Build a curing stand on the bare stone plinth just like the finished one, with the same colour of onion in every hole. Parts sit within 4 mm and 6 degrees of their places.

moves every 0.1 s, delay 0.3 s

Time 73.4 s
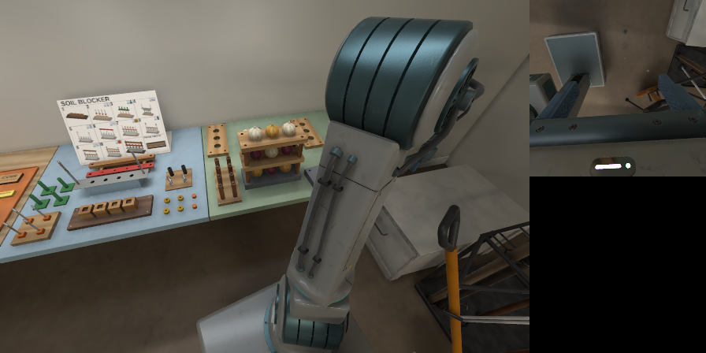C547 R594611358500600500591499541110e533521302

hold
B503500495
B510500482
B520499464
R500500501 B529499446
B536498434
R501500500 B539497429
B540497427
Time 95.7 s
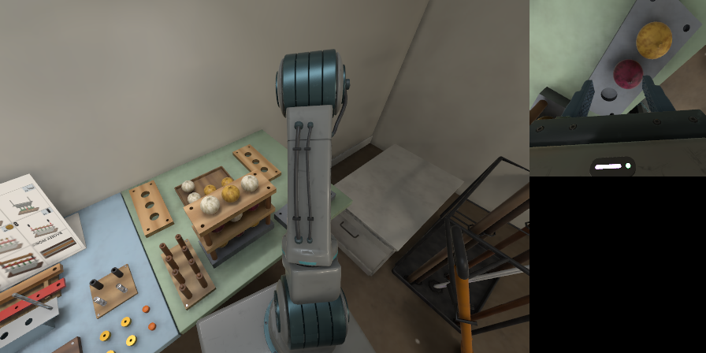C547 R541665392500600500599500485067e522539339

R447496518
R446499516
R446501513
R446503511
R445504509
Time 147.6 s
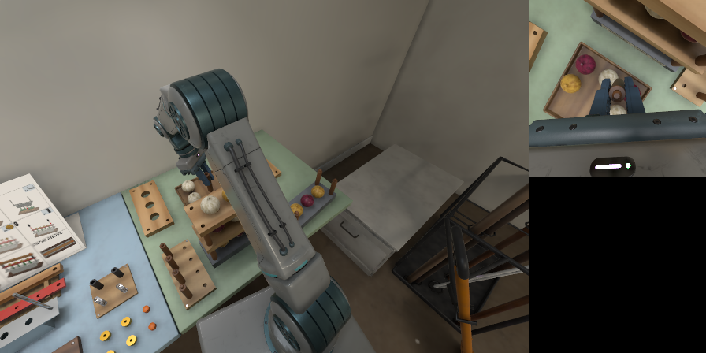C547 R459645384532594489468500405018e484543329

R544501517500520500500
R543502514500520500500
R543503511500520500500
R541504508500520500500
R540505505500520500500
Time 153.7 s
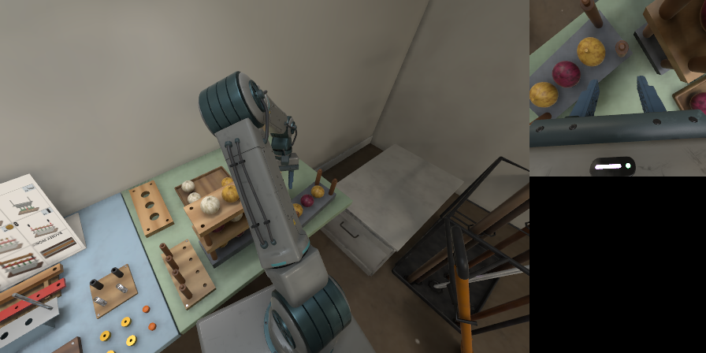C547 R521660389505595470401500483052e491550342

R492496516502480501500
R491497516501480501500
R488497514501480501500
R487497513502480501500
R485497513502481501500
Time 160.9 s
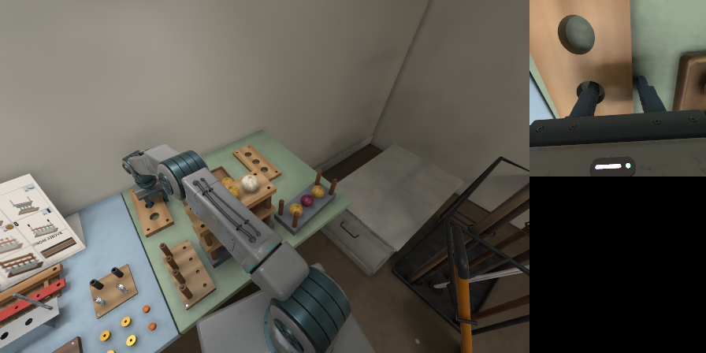C547 R395691394499600500583501556052e457595344

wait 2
R500491500
R501483501
R506477503500501500500
R514477506500503500500
R526474511500507501500e520469508
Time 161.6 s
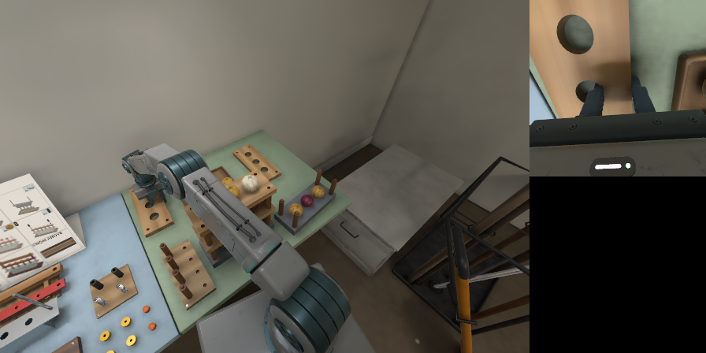C547 R395690394500600500583500556035e458594344

R536470516500510501500
R543468520499512501500
R545470521499514500500
R546472521499514500500
R547473521500513500500
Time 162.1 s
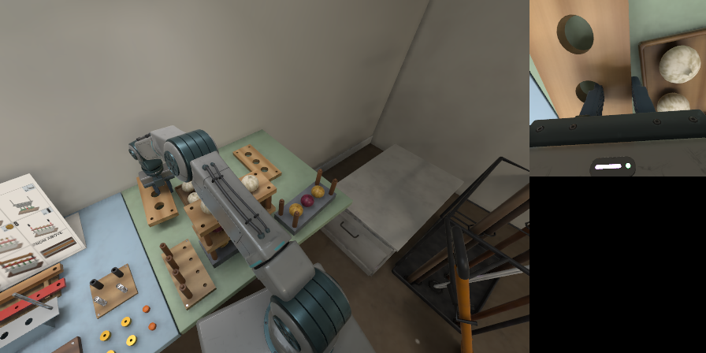C547 R406677399499600500588501547035e465581346

R548475522500512500500
R549477523500512500500
R549479522500511500500
R550479521500511500500
R551481520500511500500
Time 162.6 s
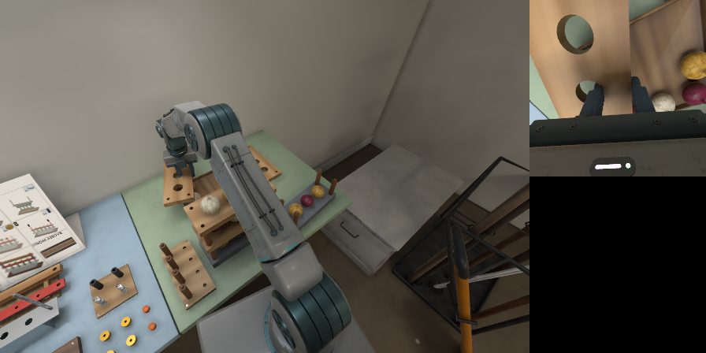C547 R430664410499600500597501526035e478567348

R552482520500511500500
R553484519500511500500
R553486517500511500500
R554487515500512500500
R555489512500512501500
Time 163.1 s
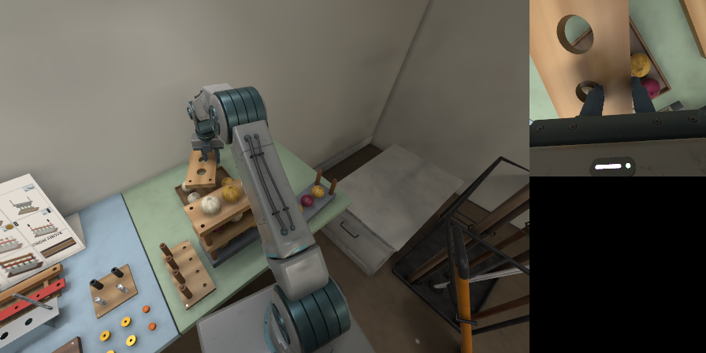C547 R455655420500600500600500507035e492558350

R556490509500512501500
R557491506500512500500
R556493502500512500500
R557495499500512500500
R557497494500512500500
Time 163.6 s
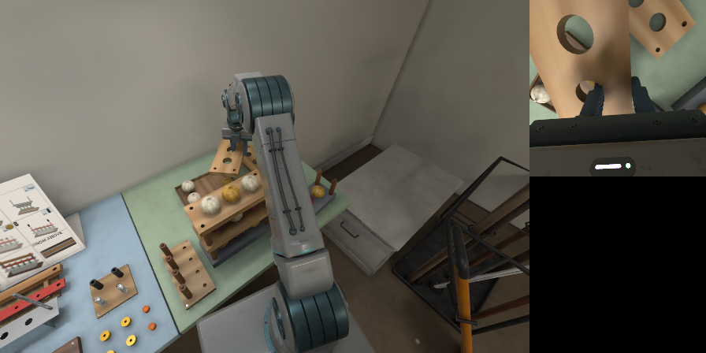C547 R483650426499600500599501486035e504553350

R556499489500513500500
R554501483500513500500
R553502478500513500500
R551503473500514500500
R548505469500514501500
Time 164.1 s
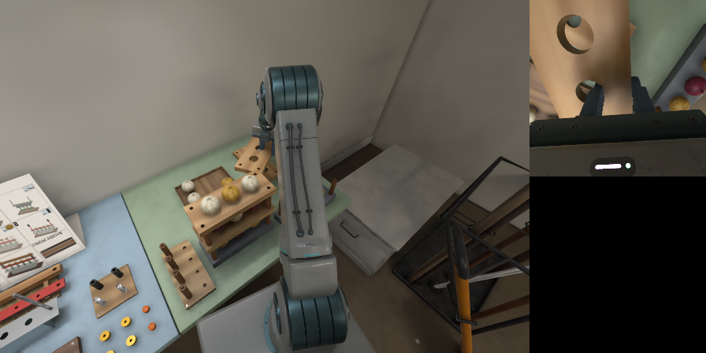C547 R511649424500600501594500465035e516547347

R544506464500513500500e520485483
R541507461500513500500
R537507457500513500500
R534508455500513501500
R530509454500511501500
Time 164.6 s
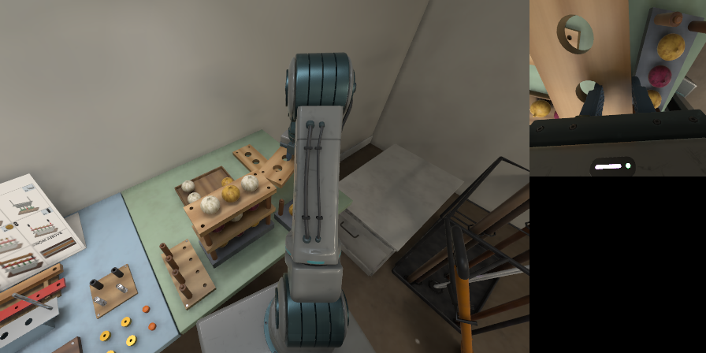C547 R535652409500600501583500444035e526540340

R527509455500509500500
R519508463499507500500
R511507474499506500500
R505504487
R502501495
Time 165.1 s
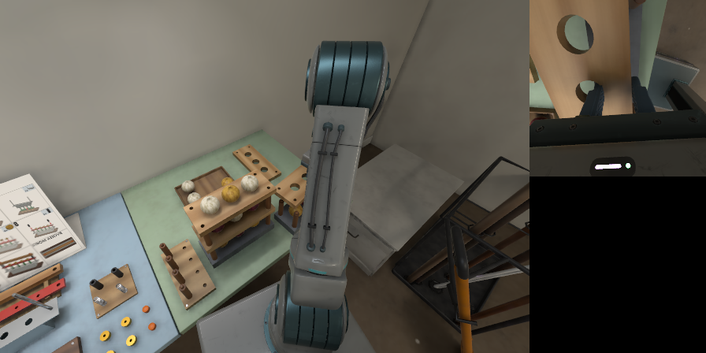C547 R551656386500600501571501429035e532533330

hold
hold
hold
R499500500501500500500
R500502500
R500504500
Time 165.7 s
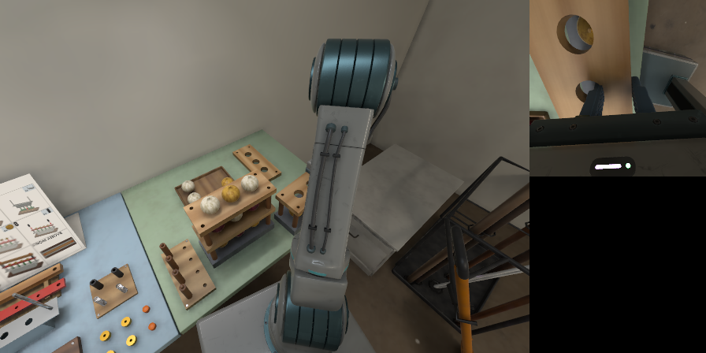C547 R553658381500600500568500426035e533532328

R500505500
R499505500
R500504500
R500504500
R500505500
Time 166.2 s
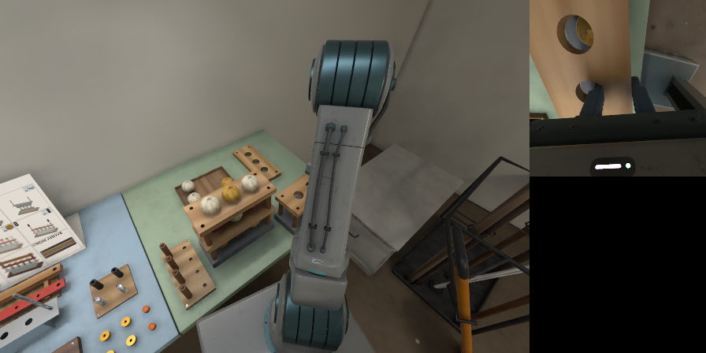C547 R553660381500600500568500426035e533532329

hold
R500501500
hold
R500500500
hold
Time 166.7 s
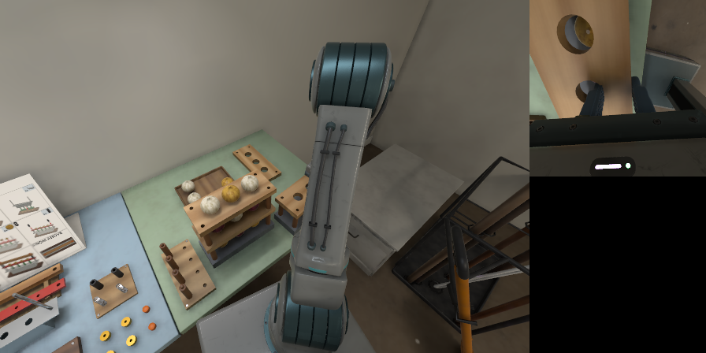C547 R553662382500600501568500426035e534534331

R500501500500500500517
hold
hold
hold
hold
hold
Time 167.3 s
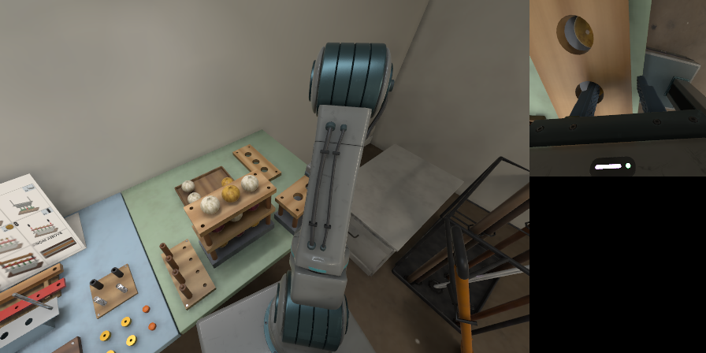C547 R553663382500600501568500426052e534534331

R500487500
R499476500
R492475504501499500500
R484484510500497500514
R471489520500495500500
R460490525499493500500
R452491527500491500500
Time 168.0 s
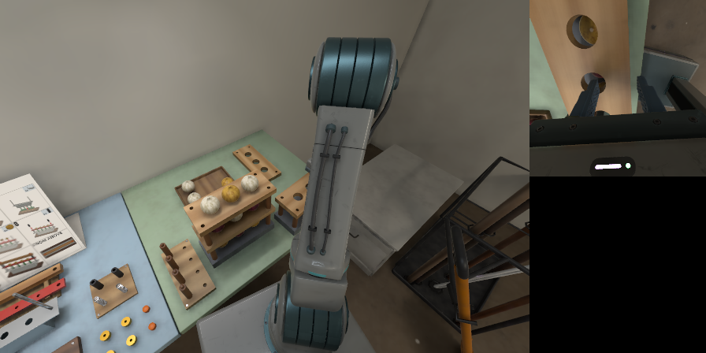C547 R552656382500600501568501427052e532531327

R449493527500490500500
R447496526500490500500
R446499524500491500500
R445501521500491500500
R444503517500491500500
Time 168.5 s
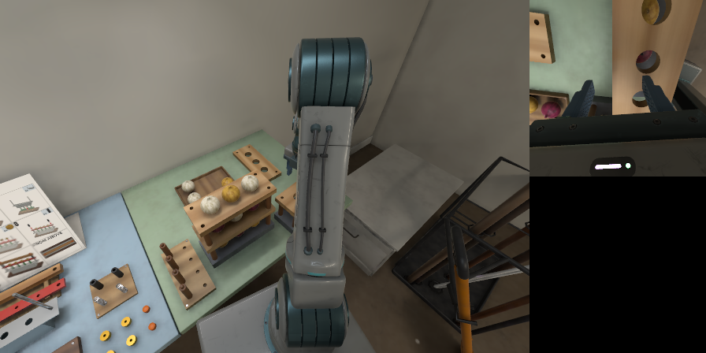C547 R533651394500600501577500436066e524532329

R443505513500491501500
R443508508500491501500
R443511503501491500500
R443513498501491500500
R444515492500491500500
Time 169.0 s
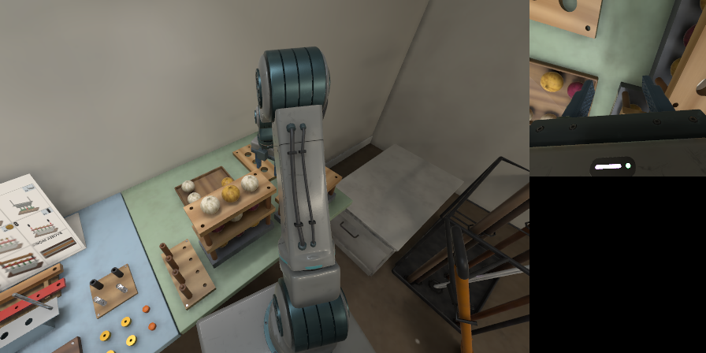C547 R505652404500600500586500449066e513537336

R446515488500491500500
R447517482500491500500
R448518478500491501500
R451519473500491501500
R454518471500491500500e478507496
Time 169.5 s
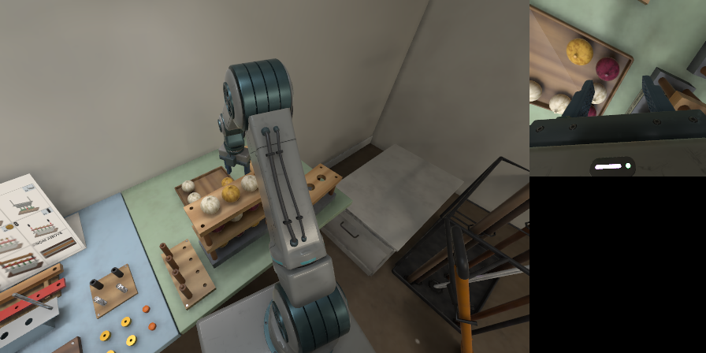C547 R477658402500600500593500463066e500543338

R457519467500491500500
R461518468500491500500
R470516473500493501500
R480513480500495500500
R491507489
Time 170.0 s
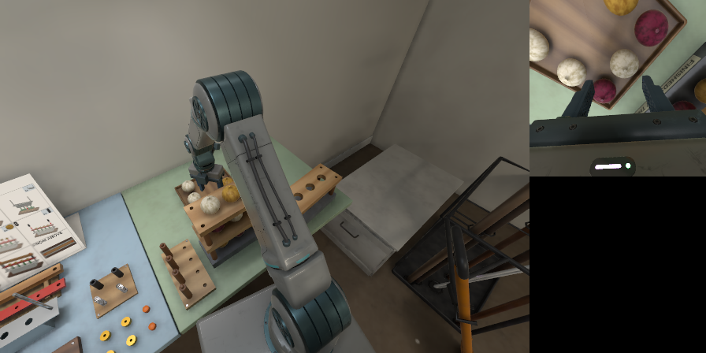C547 R453668389500600500598500478066e488547337

hold
hold
R500500501
hold
R500505500
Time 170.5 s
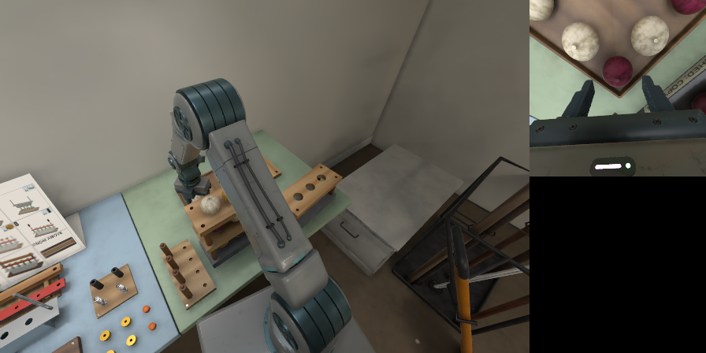C547 R443673380500600500599500485066e482549335

R500513500
R500521500
R500525500
R500523500
R501518500
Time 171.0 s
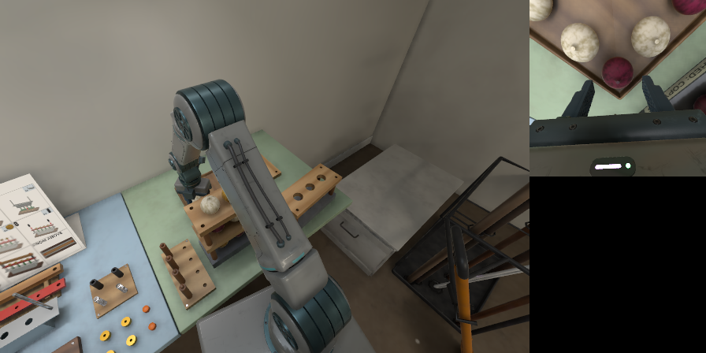C547 R443675380500600500599500485066e481550336

R500511500
hold
hold
hold
R500500500500500501476
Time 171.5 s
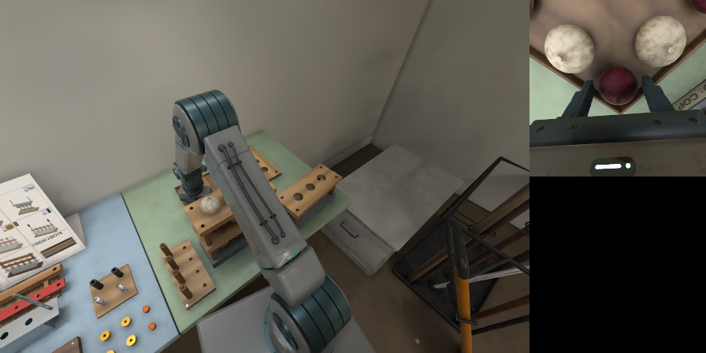C547 R443685380500600500599500485066e478556340

hold
hold
hold
hold
hold
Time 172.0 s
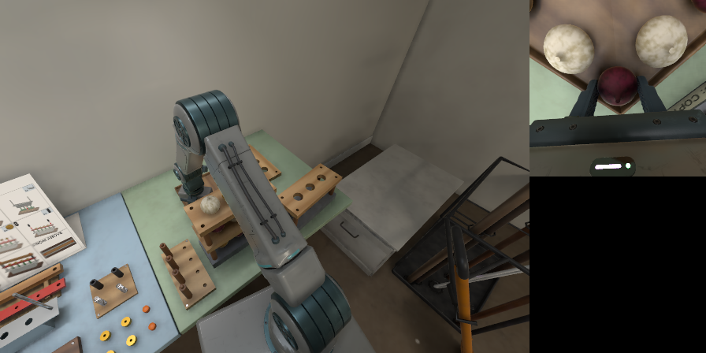C547 R443685380499600500599501485053e479556340

R500490500
R501479501
R505466505
R511460510
R520457518
R530458523
R540462524
R546467522
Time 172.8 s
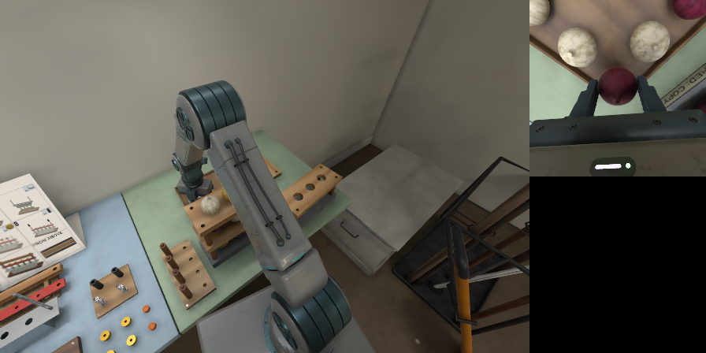C547 R445674382499600500599501485053e483549336

R550472519500500499500
R552475518
R554478516
R556481513
R557483511
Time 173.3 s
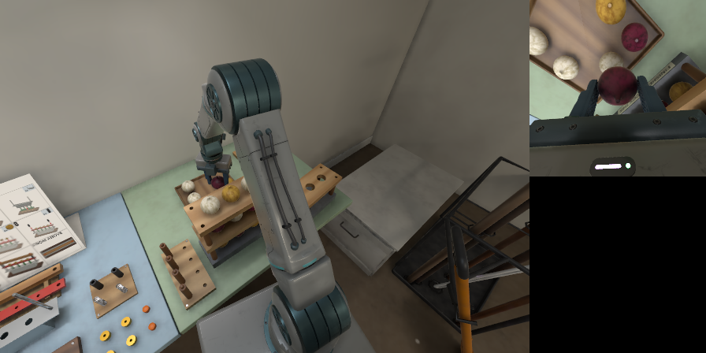C547 R464656393499600500599501485053e498540334

R558485509
R558487508
R559489507
R560492505
R560494504
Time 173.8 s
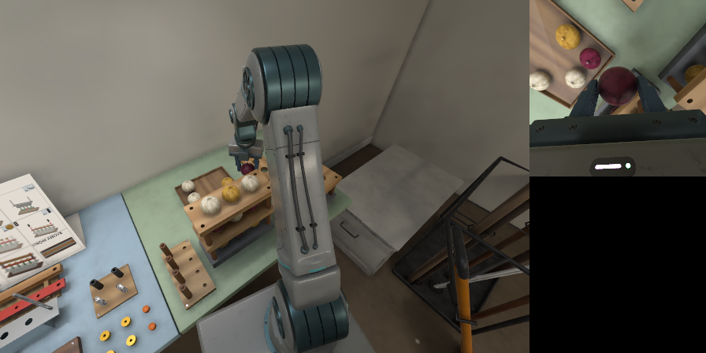C547 R492646399499600501599501485053e512534331

R560496502
R560498501e526499499
R560501499
R560504498
R559509497
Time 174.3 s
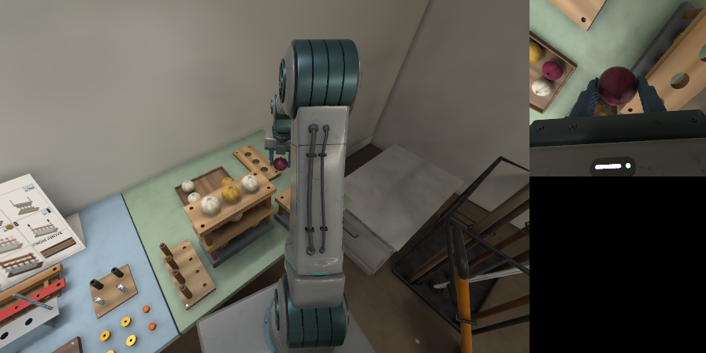C547 R522642402500600501599500485053e524532330

R555513496
R543515496
R528515497
R513509499
hold
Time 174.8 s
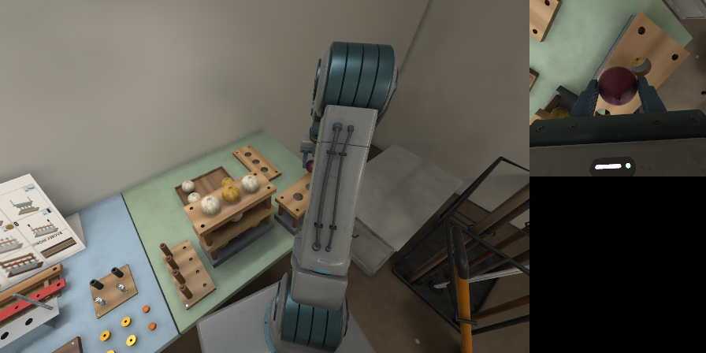C547 R552646400500600500599500485053e536534331

hold
hold
R500500500
R500501500
R500506500
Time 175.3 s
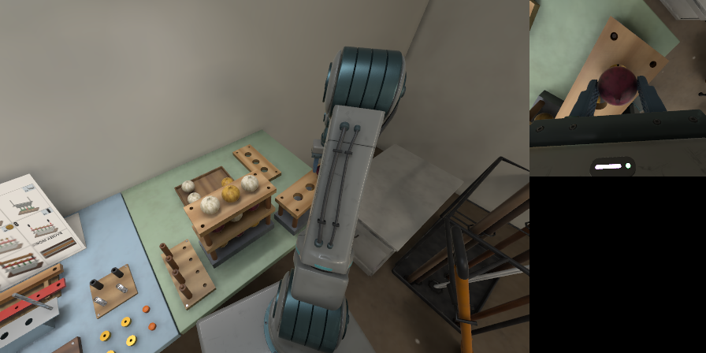C547 R559650400500600501599500485053e540536333

R499511501
R499514501
R500512500
R500507499
R500503500500500500514
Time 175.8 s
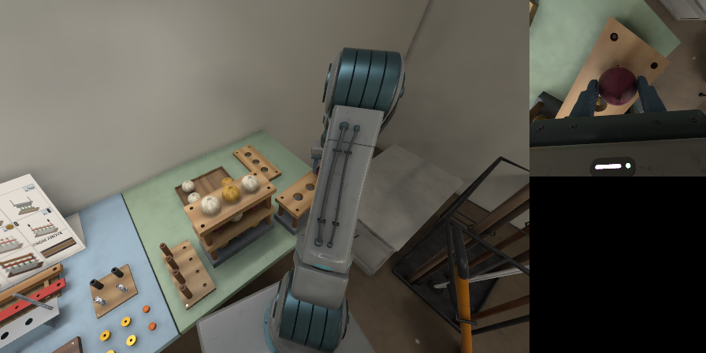C547 R559652400500600501599500485053e540537334

hold
hold
hold
hold
hold
